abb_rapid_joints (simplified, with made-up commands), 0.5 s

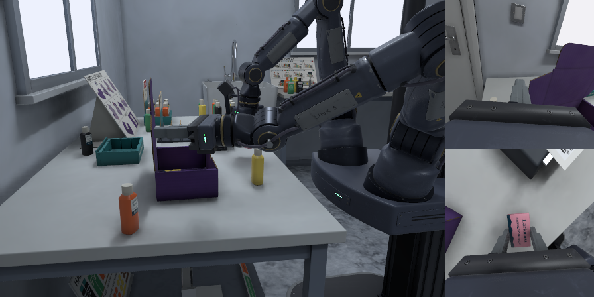R joints -57 26 -56 119 -3 45 56, 383 -194 60, 5 -5 -100, -78 -63 0, 43. L joints 38 39 42 105 -28 -30 -22, 661 187 191, 94 -35 -6, -35 -94 2, 0. Torso joints 395. Base. Camera 663 909 353, -17 -95 -27, -98 18 0
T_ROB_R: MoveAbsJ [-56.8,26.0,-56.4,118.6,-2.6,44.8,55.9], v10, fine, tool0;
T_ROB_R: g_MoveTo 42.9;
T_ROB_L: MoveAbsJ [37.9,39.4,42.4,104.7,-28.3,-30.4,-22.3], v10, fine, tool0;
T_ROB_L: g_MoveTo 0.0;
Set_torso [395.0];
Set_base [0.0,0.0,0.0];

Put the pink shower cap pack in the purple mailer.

T_ROB_R: MoveAbsJ [-47.0,36.0,-43.7,93.0,1.7,59.5,37.2], v300, fine, tool0;
T_ROB_R: g_MoveTo 35.1;
T_ROB_L: MoveAbsJ [37.8,39.4,42.4,104.7,-28.3,-30.5,-22.3], v10, fine, tool0;
Set_base [0.1,0.0,0.0];
